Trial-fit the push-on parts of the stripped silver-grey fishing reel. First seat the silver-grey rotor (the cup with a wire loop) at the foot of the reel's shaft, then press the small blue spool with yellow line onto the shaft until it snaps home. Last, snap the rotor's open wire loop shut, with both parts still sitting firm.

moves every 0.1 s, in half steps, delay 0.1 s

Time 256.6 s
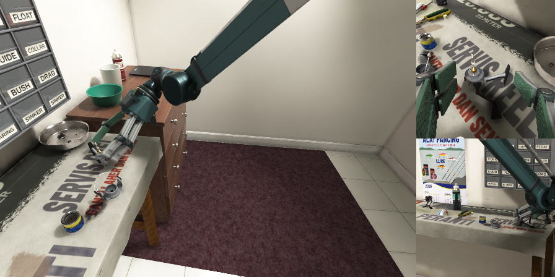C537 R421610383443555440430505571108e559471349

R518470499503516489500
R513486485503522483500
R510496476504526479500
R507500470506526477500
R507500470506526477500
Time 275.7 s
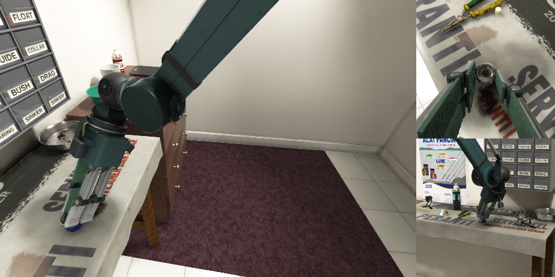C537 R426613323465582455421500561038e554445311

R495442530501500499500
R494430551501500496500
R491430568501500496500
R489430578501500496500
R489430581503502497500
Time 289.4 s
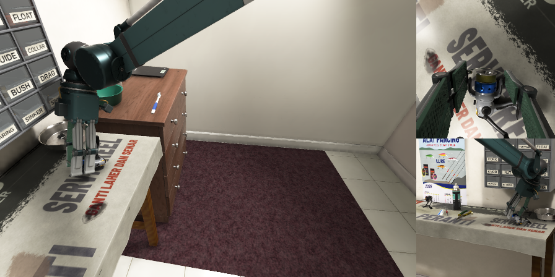C537 R407616362492589455423523560071e539481327

R500504500499500499500
hold
hold
hold
R499498501500500500513
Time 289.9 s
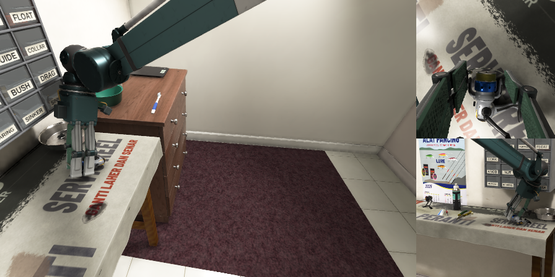C537 R407617362492589454423524560071e539482327

R500496503
hold
R500498500
hold
hold
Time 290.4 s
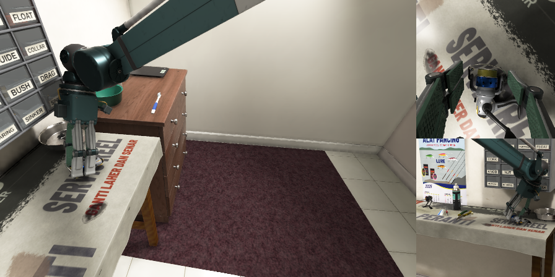C537 R406616362492589454423524559084e539482328

hold
hold
hold
R501492504
R503482509
R504468516
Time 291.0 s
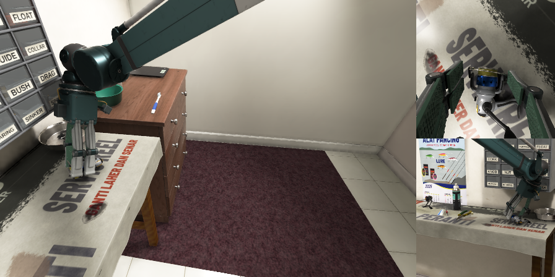C537 R407615363492589454423524559084e540481328

R507458521
R515448527
R522442529
R529440530
R532442527
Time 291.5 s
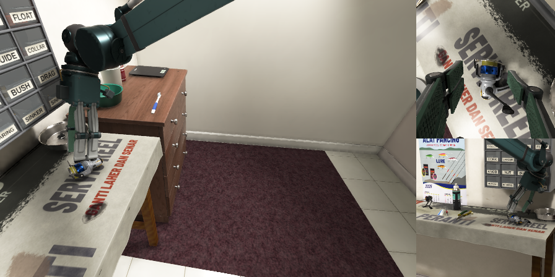C537 R411601369492589455423524559084e545472329

R528456520
R518472513
R508488506
hold
R500500500
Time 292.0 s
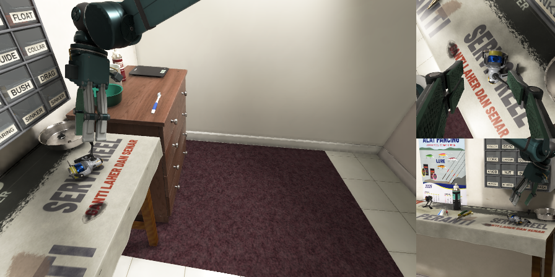C537 R416593373492589454423524560084e549467330

hold
hold
hold
hold
hold
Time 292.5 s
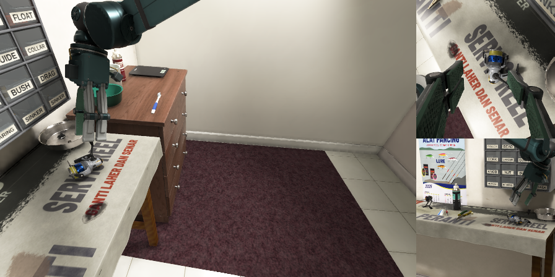C537 R416593373492589454423524560084e549467330

hold
hold
hold
hold
hold
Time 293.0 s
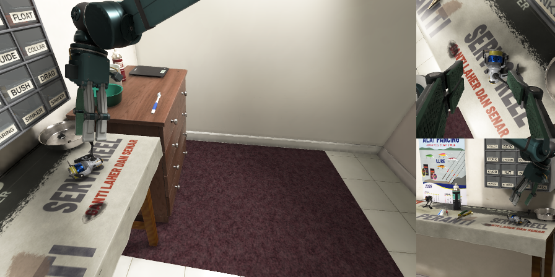C537 R416593373492589454423524560084e549467330

done
